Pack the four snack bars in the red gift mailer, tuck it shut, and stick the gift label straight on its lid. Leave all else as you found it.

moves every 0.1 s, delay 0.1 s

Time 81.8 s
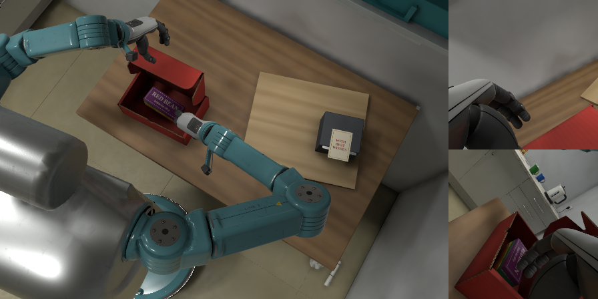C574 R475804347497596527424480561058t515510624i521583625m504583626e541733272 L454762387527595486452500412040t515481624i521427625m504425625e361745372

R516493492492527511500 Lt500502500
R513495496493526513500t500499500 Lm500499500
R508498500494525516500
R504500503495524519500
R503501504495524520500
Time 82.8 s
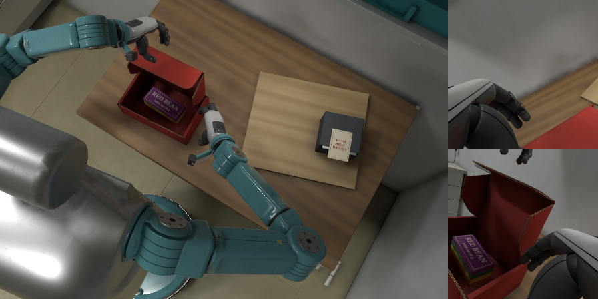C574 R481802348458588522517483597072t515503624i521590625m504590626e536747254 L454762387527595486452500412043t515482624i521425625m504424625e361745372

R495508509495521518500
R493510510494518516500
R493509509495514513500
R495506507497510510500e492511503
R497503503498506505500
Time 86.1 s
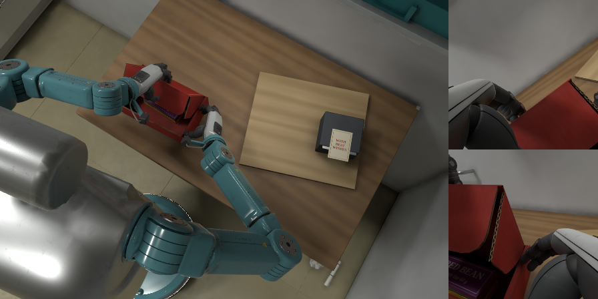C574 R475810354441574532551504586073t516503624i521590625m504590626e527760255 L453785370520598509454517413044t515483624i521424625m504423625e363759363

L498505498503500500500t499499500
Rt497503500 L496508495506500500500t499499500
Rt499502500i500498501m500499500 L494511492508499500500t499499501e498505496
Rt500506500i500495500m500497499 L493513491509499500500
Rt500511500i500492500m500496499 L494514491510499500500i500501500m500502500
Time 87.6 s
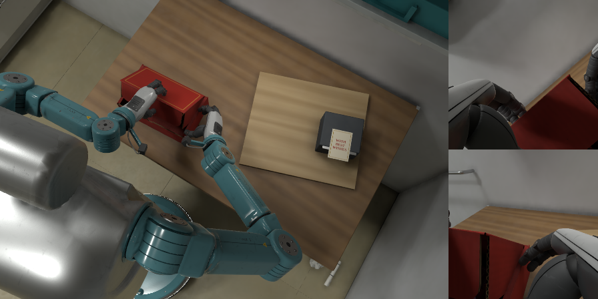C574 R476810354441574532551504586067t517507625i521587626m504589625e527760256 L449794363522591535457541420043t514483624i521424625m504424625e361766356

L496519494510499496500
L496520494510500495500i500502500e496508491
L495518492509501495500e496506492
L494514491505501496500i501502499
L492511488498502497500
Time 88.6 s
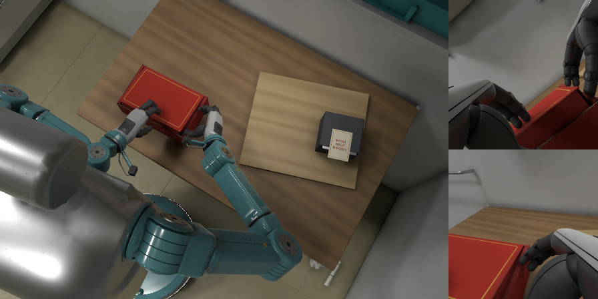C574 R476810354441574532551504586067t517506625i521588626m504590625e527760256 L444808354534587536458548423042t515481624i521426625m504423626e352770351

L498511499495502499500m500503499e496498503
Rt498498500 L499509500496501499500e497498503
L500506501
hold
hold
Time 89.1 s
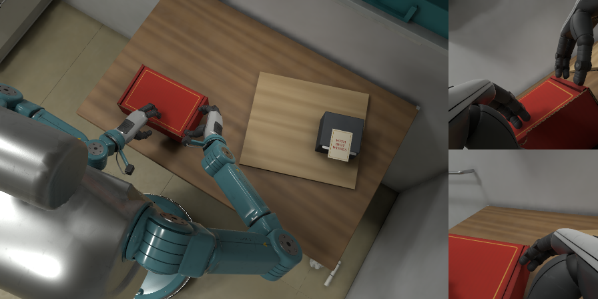C574 R476810354441574532551504586068t517506625i521589626m504590625e527760256 L443813353536588530458544421043t515482624i521424625m504424625e350770351

R501497498t499507500i500491500m500493500 L500496500
R505490497500500499500t499517499i500485499m501490500 L499489499
R511483496502500495500t501527496i499479498m501487499 L499481500500501500500m500501500
R515482496505499491500t501528494i499481496m500488498 L498477503499502500500t500497500i500503500m500502500
R518487497509499485500t499495500i500500501m500498500 L496480511496505501500t500496500m500501500e489482517
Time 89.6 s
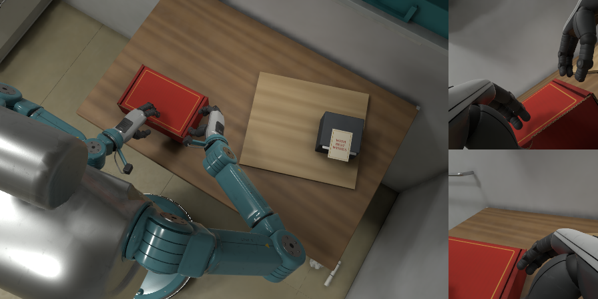C574 R479805353444576533551500586034t516526623i521571624m505578625e530756253 L443807353536589529457543421042t515482624i521424625m504426625e349768353

R519493499511498480500t499491502i501501501m500497501 L493485520494509501500t501488498i499507499m500503499e480473523
R520497500512498477500t499492503i501502502m500497501 L492488528492512501500t500496500i500504500m500504500e472466525
R520498500513498477500m500496501 L490491531490513502500t500496500i500504500e470461523
R520499499514498477500m500496500 L490491533490514502500t499499501i500503501m500503501e471458520
R520499499514499476500t500501500m500498500 L490492533490514501500t499495500i500504500m500506500e475458517
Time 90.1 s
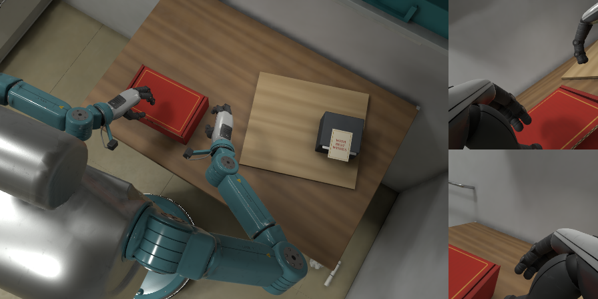C574 R491802353474583549541464584031t515524624i521568625m504572625e528757245 L439800365537592510441531426029t516475624i521431625m504431625e336750365

R520500500513499477500t501511498i499493499m500497499e490508488 L491492532490513501500t500496500i500505500m500504500
R513500501508499485500t500501500i499500500m500497500 L494495521493508501500t500496500i500506500m500505500
Rt500506499i500497499m500498500 Lt500496500i500505500m500504500
Rt499495501i501504501 L500501500500501500500i500504500m500505500
L500500499t500495499i500504499m500502500
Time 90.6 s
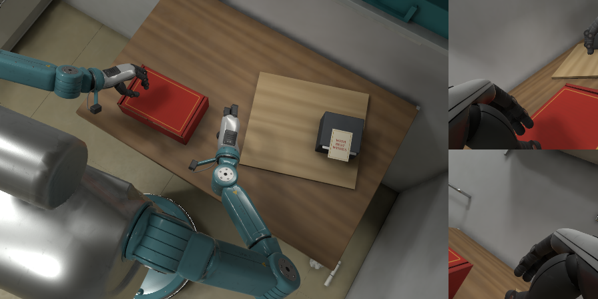C574 R498802353494579561527443577022t516530624i521565625m504569625e525759242 L436798375536593494430522432016t515469624i521438626m504437625e331739369

Lt500501500i500501500
R500500500i500501500 L500500501t500498499i500503499m500501499
R510500499505501491500 L498498509497504501500t500502500i500499500m500501500
R525499498511504479500 L494495521494509501500t500499500i500501500
R535499495510510480500 L494494521494508500500t501489497i500507498m500503499
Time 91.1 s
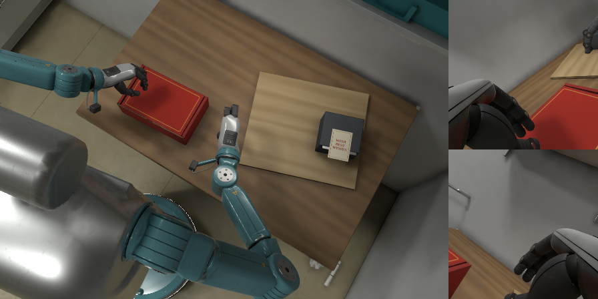C574 R501802353502576565523436574028t515525624i521568626m504569625e523761239 L435797377535593490427520435011t515467624i521441625m504440625e330734371

R539498494505518489500 L497496511t502478492i499515495m500507497
R542497492501523496500e494506499 Lt500503501i500499501m500500501
R543497491500526499500e494507503 L500501500t499507502i500496501m500498501
R543497490500527499500e491509505 Lt500506502i500498501m500498501
R541497489500528500500e488512506 Lt500503502i500497501m500500501
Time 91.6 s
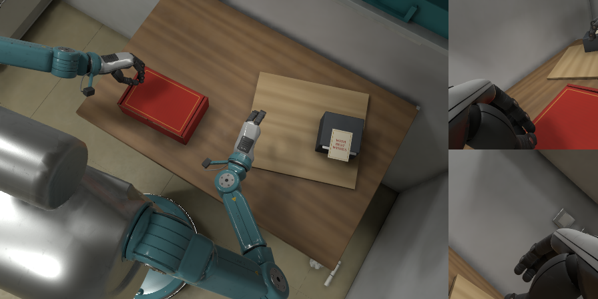C574 R524800349537569562537428559028t515525624i521568626m504569625e518765238 L434796381535593484423518438006t515464623i521444625m504441625e330730372

R540497486500528500500e488513508 Lt500501501i500498501
R538497484499527500500
R537497484499527500500
R536497483500528499500
R533497482500528498500
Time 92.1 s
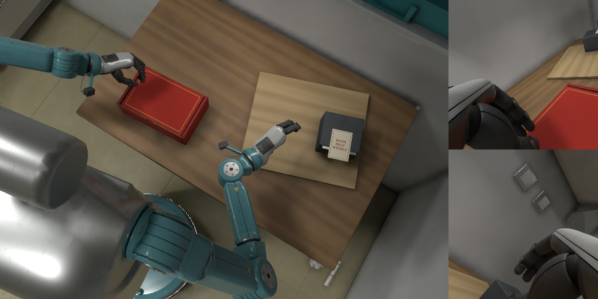C574 R546798340562569536560428534028t515525624i521568626m504569625e512772243 L434796381535593484423518438008t515465624i521442625m504442626e330730372

R530497481501527496500
R528497480501527495500e490510523
R527497480500527495500e493507526
R523497483500523496500
R517498487500517496500
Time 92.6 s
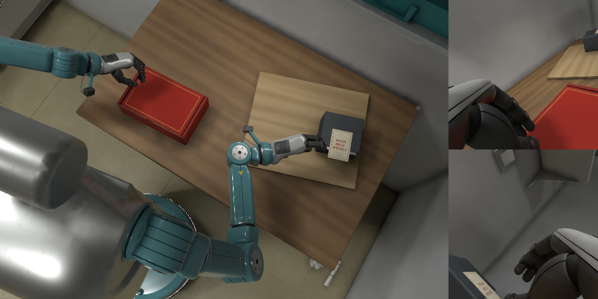C574 R563797329577564502564423502028t515525624i521568626m504569625e506777255 L434796381534593484423518438008t515465624i521442625m504442626e330730372

R510499493500510497500
R504500497500505499500
hold
hold
R501509501500499500500
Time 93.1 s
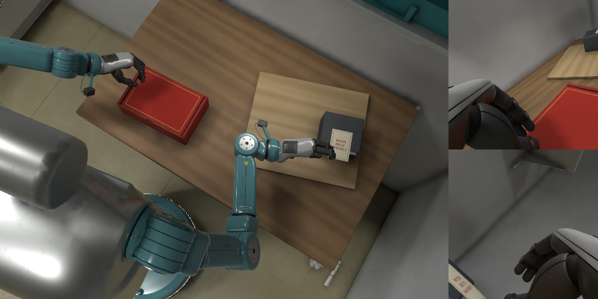C574 R566796325578561492561421493028t515525624i521568626m504569625e506777258 L434796381534593484423518438008t515465624i521442625m504442626e330730372

R502518502
R502525502
R503527502
R506521503
R511512505
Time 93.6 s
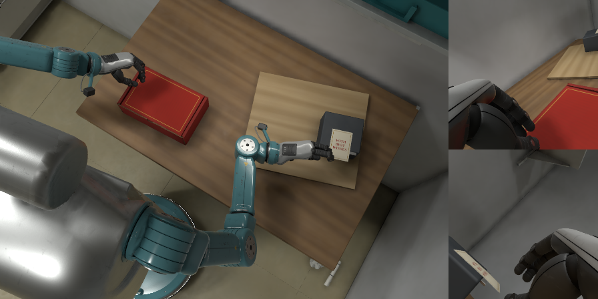C574 R568807326579561492561421494028t515525624i521568626m504569625e503778262 L434796381534593484423518438008t515465624i521442625m504442626e330730372

R513507507
R514503508t500503500i500497500m500498500
R513501507t500505500i500494500m500496500
R511501505t500505500m500496500
R506501502t500505500i500494500m500496500
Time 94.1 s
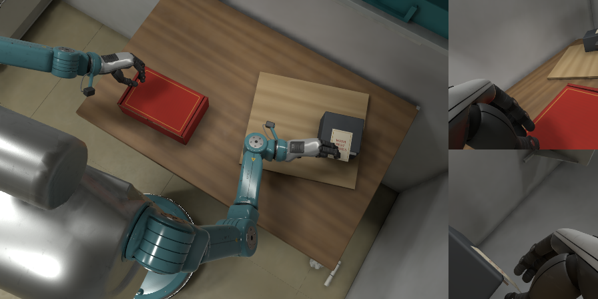C574 R575810330579561492561421494022t515528624i521565626m504566625e505777268 L434796381534593484423518438008t515465624i521442625m504442626e330730372

R502500501t500504500i500494500m500496500
Rt500504500i500494500m500496500
Rt500504500i500494500m500496500
Rt500504500i500494500m500496500
Rt500505500i500494500m500496500
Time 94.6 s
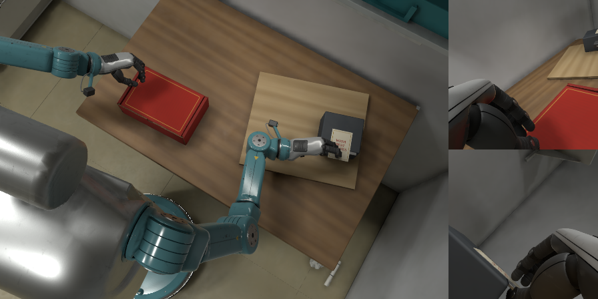C574 R576810330579561492561421494009t515535624i521556626m504560625e505777268 L434796381534593484423518438008t515465624i521442626m504442626e330730372

Rt500505500i500495499m500496500
Rt500505500i500499499m500496500
Rt500502500m500495500
R500497501t500499499m500495500
R500493501t500502499i499497499m499500500
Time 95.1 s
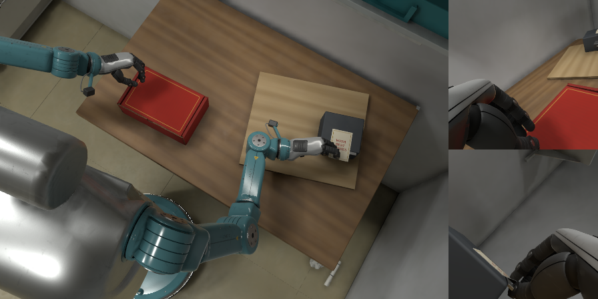C574 R576810330579561492561421494000t515539625i522555626m504554625e505777268 L434796381535593484423518438008t515465624i521442625m504442626e330730372

R500488502t501510497i499493498m500499499
R500484503t502518494i499489496m500497498
R500479503t502522492i499486494m501494497
R499477503500499501500t502520492m501493496
R496477506500495501500i498486494e509496490
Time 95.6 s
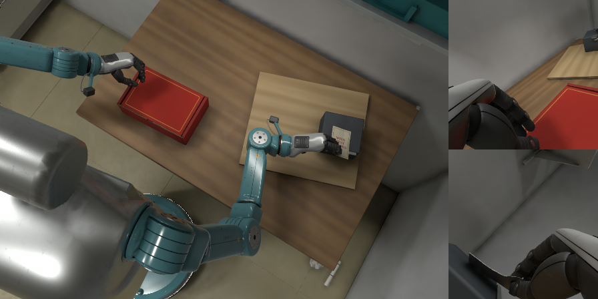C574 R576801332578562492561421494000t516542624i522552625m504554625e507776266 L434796381535593484423518438008t515465624i521442625m504442626e330730372

R490480512500490502500t501518492
R482486521499483503500
R475492528499477504500
R472494531500473505500
R470495531500472505500
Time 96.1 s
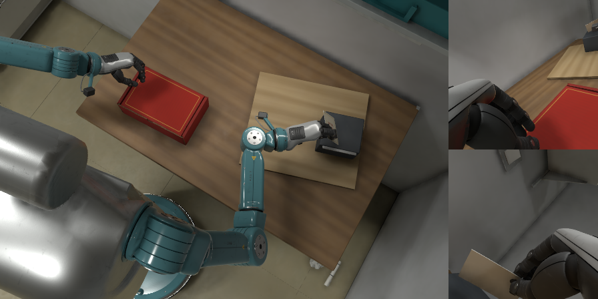C574 R567794342574566514565425513000t515543624i522552625m505554625e511774258 L434796381535593484423518438008t515465624i521442626m504442626e330730372

R467496530499472504500e513491487
R465498530499473502500e514490489
R463498529500473501500e512490492
R461498528501472501500e511491494
R459499526500472501500e511491496
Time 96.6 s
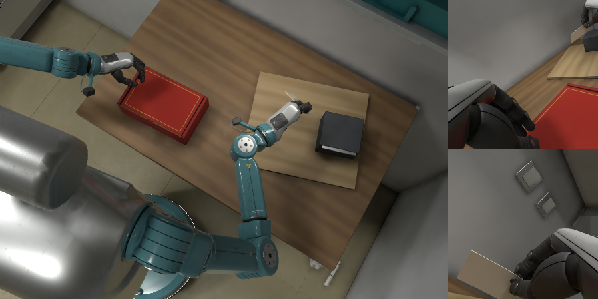C574 R547792360555570546553428545000t515543624i522552625m505554625e517770253 L434796381534593484423518438008t515465624i521442626m504442626e330730372

R459500525500472500500e510491499
R457500523501472500500e509491501
R455501520501472500500
R454501519500472501500
R454501519500472501500
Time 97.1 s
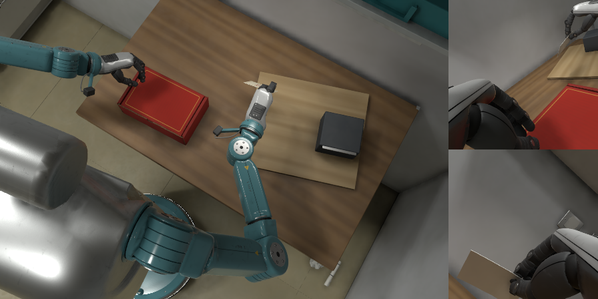C574 R523792372526569567525428565000t515543624i522552625m505554625e521766254 L434796381535593484423518438008t515465624i521442626m504442626e330730372

R454502516500472500500
R454503513500472500500
R454504510500472501500
R453505508500472501500
R454505507500472500500
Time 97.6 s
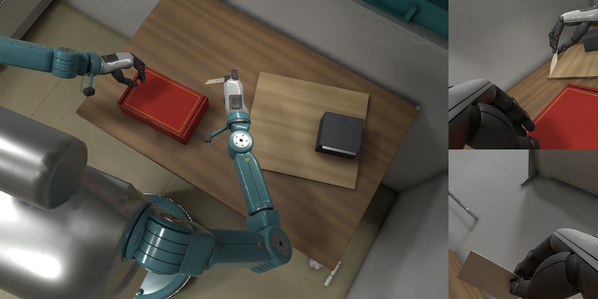C574 R496793379490570571490428569000t515543624i522552625m505554625e522765261 L434796381534593484423518438008t515465624i521442625m504442626e330730372

R455504506501473500500
R459505504502473501500e488509522
R463506501503474502500
R467507498504475502500
R468506497505475502500
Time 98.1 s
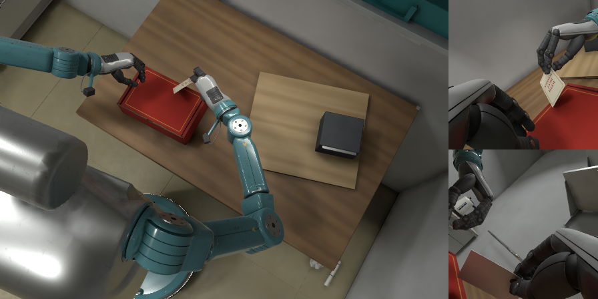C574 R472796381456567560460425553000t515543624i522552625m505554625e516769273 L434796381534593484423518438008t515465624i521442625m504442626e330730372

R469505498505475503500
R470505498504476503500
R474505498504480502500
R481503498503485501500
R490501498501492500500
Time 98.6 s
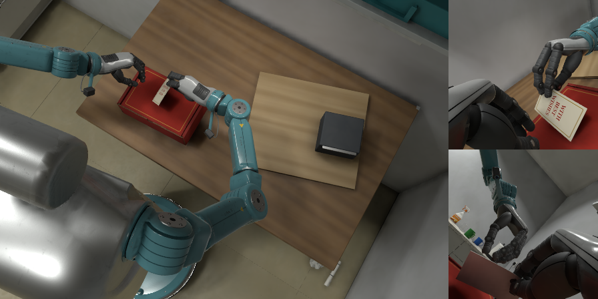C574 R456799379432559543447420527000t515543624i522552625m505554625e507769289 L434796381534593484423518438008t515465624i521442626m504442626e330730372

R497501499
Rt503518493
hold
R500500501499500501500
R500503500495499503500 L500503497
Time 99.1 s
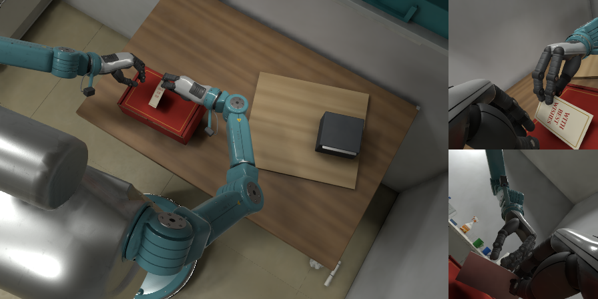C574 R455799378430559540445420524000t516543624i522552625m505554625e507769290 L434796381534593484423518438008t515465624i521442626m504442626e330730372

R501506500490499505500 L501506494
R501510500488499506500 L502508491
R502512500489500506500 L502508490
R503513499493500504500 L501508491
R505513497 L501507492
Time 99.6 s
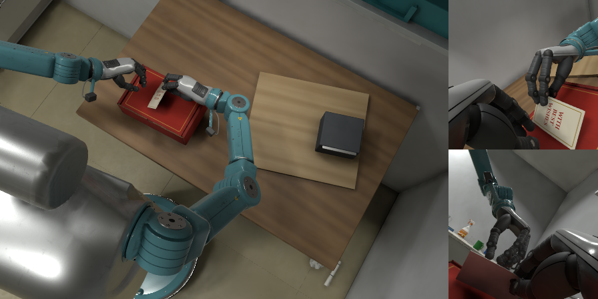C574 R455803378424558529453420537000t516543624i522552625m505554625e504769294 L434799377534593484423518438008t515465624i521442626m504442626e331735371

R506511497 L501504495
R504509497
R502505499
hold
hold
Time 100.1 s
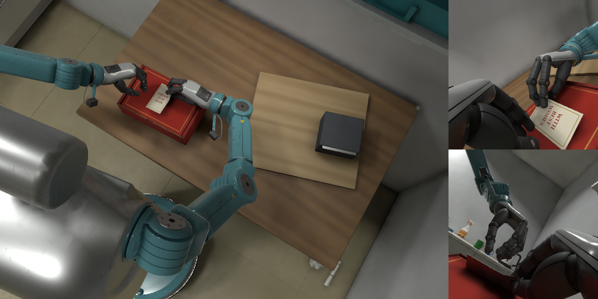C574 R457808377424558528453420538000t516543624i522552625m505554625e503769295 L435801375534593484423518438008t515465624i521442626m504442626e331736370

hold
R501500500500498500500
R501500500500497500500
R500500501500496500500
R499500501500496500500
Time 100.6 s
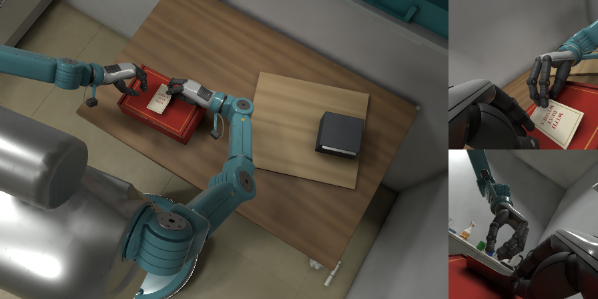C574 R457808377423558525452420536000t516543624i522552625m505554625e502767297 L435801375534593484423518438008t515465624i521442626m504442626e331736370

Rt502518492i498486493m499494497
hold
hold
L506503494
L512505488
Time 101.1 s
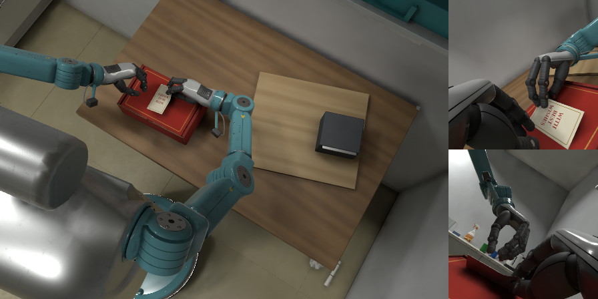C574 R457808377422558524451420535000t515543624i521552625m503554625e501767299 L435801375535593484423518438008t515465624i521442626m504442626e331737370

L518507483
L520508481e519514500
L516509484
L511510490
L506511495
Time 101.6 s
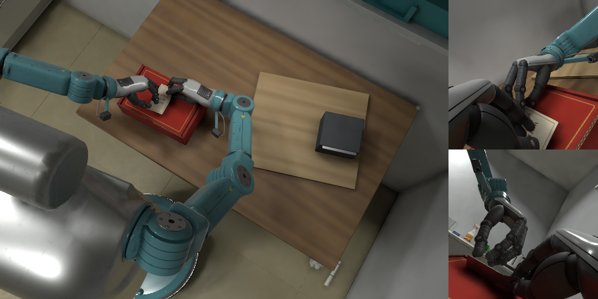C574 R457808377422558524451420535000t515543624i521552625m503554625e501767299 L444806367534593484423518438008t515465624i521442626m504442626e339744370

R499500499 L503511497
R499500498 L502510498
L501508500
L500506499500500501500m500499500
L500506499m500498501
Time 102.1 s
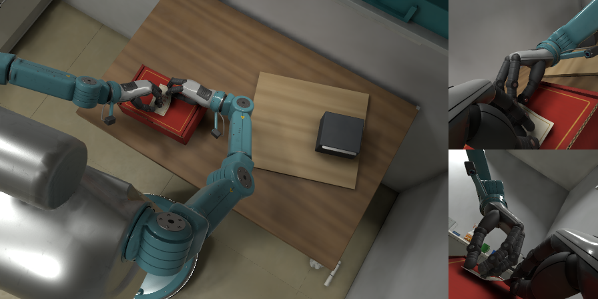C574 R457808376422558524451420535000t515543624i521552625m503554625e501767298 L445809366535593485423518438007t515464624i521442626m504443625e341747369

Lm500498501
hold
Lm500497501
hold
Lt499501501
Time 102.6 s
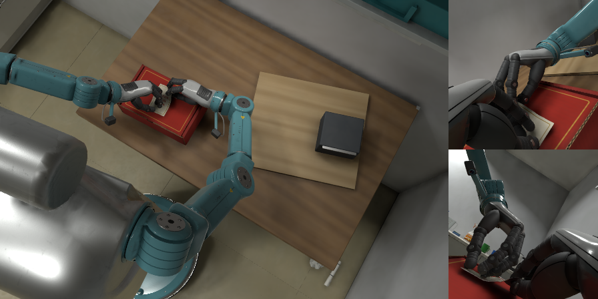C574 R457808376422558524451420535000t515543624i521552625m503554625e501767298 L445809366534593485423518438007t516464624i521442626m504443624e341747369

Lm499497502
Rt502514494i499489495m501496498 L500505500500500500500
R498499501t501505499i499496499m500499500
R497497502t500499500i500501500m500501500 L500506500
R497496502t500499500i500501500 Lt499502501m500497502
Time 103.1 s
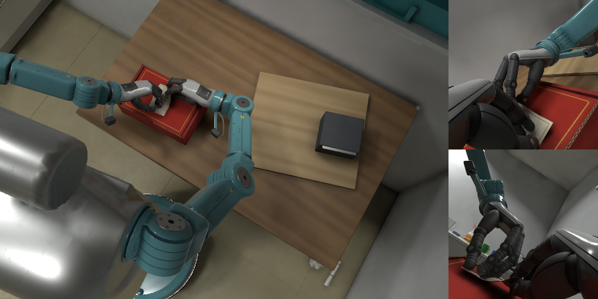C574 R456807376422558524451420535000t515542624i521553625m503554625e502767298 L445809366534593485423518438007t515464624i521442626m504442625e341747369

R497496502t500498500i500502500m500502500
Rt500497500i500502500m500503500 Lt499503500
Rt500493500i500506500m500506500
R501500502t500491500i500507500 Lm500496502
R502500503t501490500 Lt499503500
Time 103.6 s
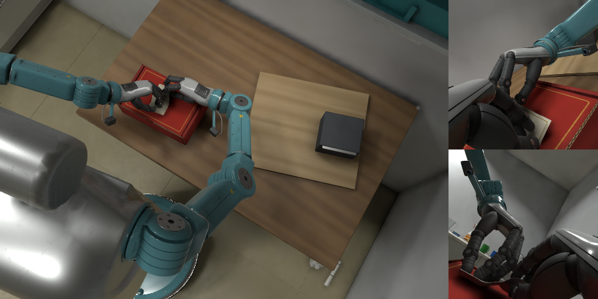C574 R456806377422558524451420535008t515536624i522558625m503560625e502767298 L445809366534593485423519438007t515464624i521442626m504443625e341747369

R503500503t501492500
R504500503
R504500503m501501500
R504500503 Lt499503501m500495502
R504499504t498501500
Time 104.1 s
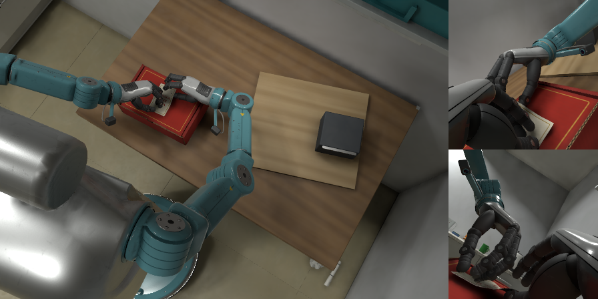C574 R457806378422558524451420535019t518527624i522561625m504562625e501766300 L445809366535593485423519439008t515464624i521442626m504442625e341747369

R504499504t497503500
R505500504t496504500
R505500504t496504500 Lm500497503
Rt495504499
Rt494504499 Lt498504501
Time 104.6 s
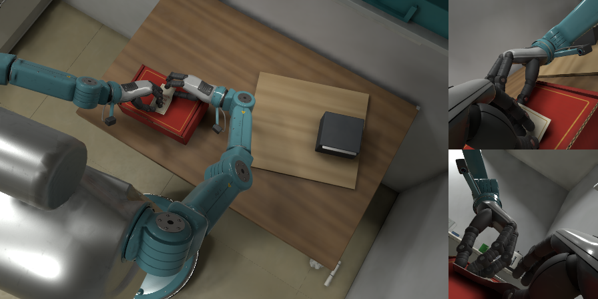C574 R458806379422558523451420535017t518529625i522561625m504562625e500765302 L445809366535593485423519439009t515465624i521442626m505440626e341747369

Rt494504499 Lm499498502
Rt494504499
Rt496503499 Lt499503501m499498501
Rt501500500
Rt503499500 Lm500498501
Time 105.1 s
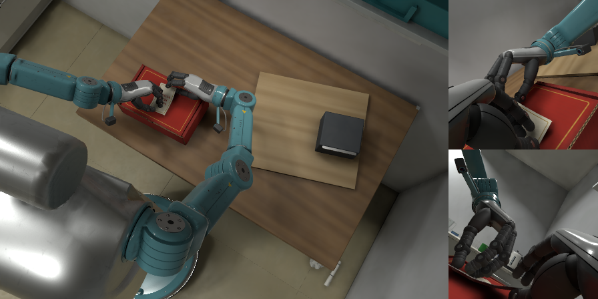C574 R458806379422558524451420535013t513533624i522561625m504562625e500764302 L445809366535593485423519439009t515465625i521442626m504440626e341747369

Lm500499501
hold
hold
Lm500500501
Lt500503501
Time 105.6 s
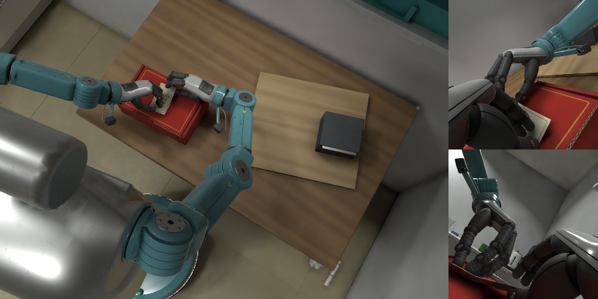C574 R458806379422558524451420535014t515532624i522561625m504562625e500764302 L445809366535593485423519439009t515465625i521442626m504440626e341747369

Lm499500500
Lt500502501
hold
Lt500502500m500501500
hold
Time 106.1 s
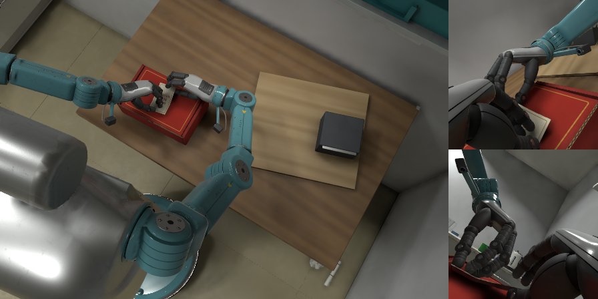C574 R458806379422558524451420535014t515532624i522561625m504562625e500765302 L445809366535593485423519439008t515464625i521442626m503440626e341747369

R501500502
R502500502
R503500503 Lm501502500
R503500503
Lt499502500
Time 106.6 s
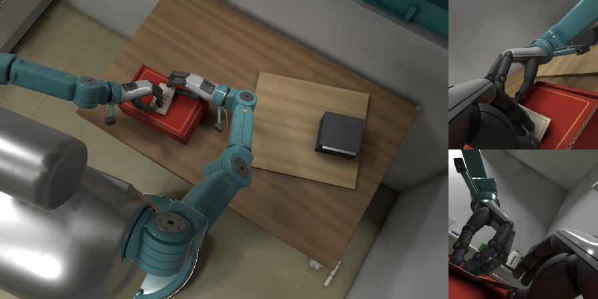C574 R459806380422558524451420535014t515532624i522561625m504562625e499763304 L445809366535593485423519439009t516465624i521442626m504441625e341747369

hold
hold
hold
R503500502 Lt498501501
R506499503 Lm499501500
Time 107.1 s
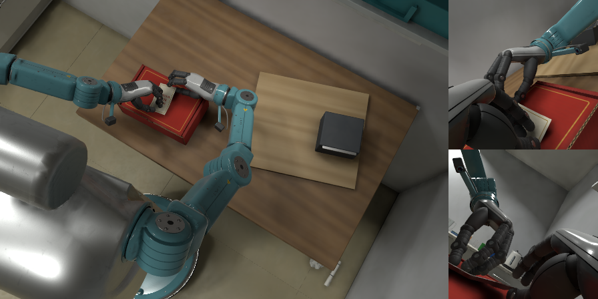C574 R460806381422558524451420535014t515532624i522561625m504562625e499763305 L445809366535593485423519439009t516466624i521442626m505441625e341747369

R511499501 Lt498500501
R515499496t500499500i500501500m500501500
R518499490501501498500 Lt498501500
R518498485503501495500t500496500i500504500m500503500
R516496480506502491500 Lt497501500
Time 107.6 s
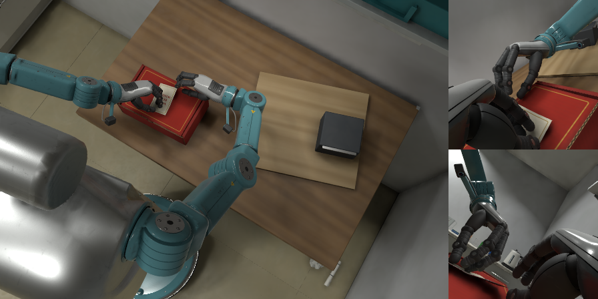C574 R468805377425560526448421534017t515531624i522563625m504563625e506763299 L445809366535593485423519439008t516465625i521442626m504441625e341747369

R512496478507502489500
R507500484505502492500 Lm500502500
R503505493503501496500
R501508498
R500508500 Lt498501500
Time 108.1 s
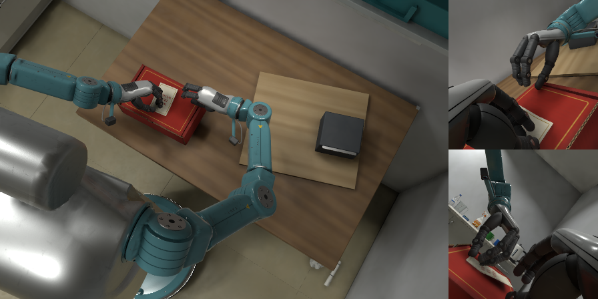C574 R472806371433567533440426529022t515528624i522565625m504565625e514765287 L445809366535593485423519439008t515465625i521442626m504442625e341747369

hold
Lm500501499
Rt500499501
hold
Rt500498501 Lt497502500
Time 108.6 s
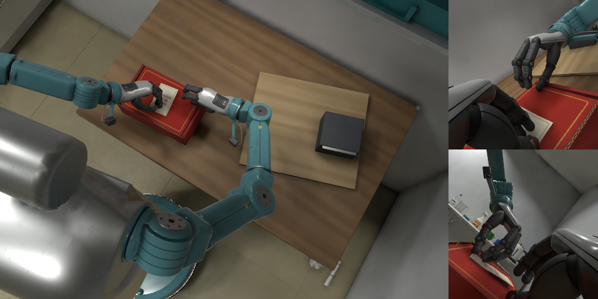C574 R471807371433567532440426529020t515530624i522565625m504565625e513766287 L445809366534593485423518438007t515464624i521442626m504443625e341747369

Lm501500500
hold
Rt500497501 L497505502m501499501
L493504505m500499501
Rt500496501 L495504505
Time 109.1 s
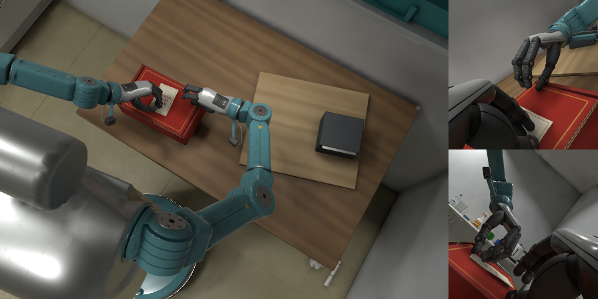C574 R472807371433567532440426529020t515530624i522565625m504565625e513766287 L444809366534593485423518439007t515464624i521442626m505443625e340746369

L503504500
L512504496t497503501m499499501
Rt500496501 L517504493
R501502500 L518505492t500503501
Rt500495501 L517505491t502503501
